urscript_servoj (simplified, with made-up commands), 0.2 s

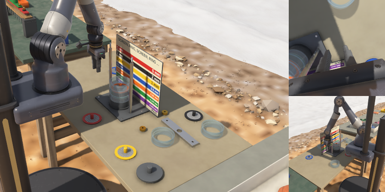R joints -31 46 107 0 27 32, 375 191 134, 0 0 -100, 2 100 0, 34. Torso joints 581. Base. Camera -381 -1228 975, 51 67 -53, 81 -58 5
servoj([-0.5451, 0.8004, 1.8666, -0.0021, 0.4717, 0.5640])
rq_move(177)
set_torso([0.581])
set_base([0.000, 0.000, 0.0000])

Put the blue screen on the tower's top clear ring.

servoj([-0.5770, 0.8974, 1.6935, -0.0077, 0.5394, 0.6078])
set_base([0.000, 0.000, 0.0001])
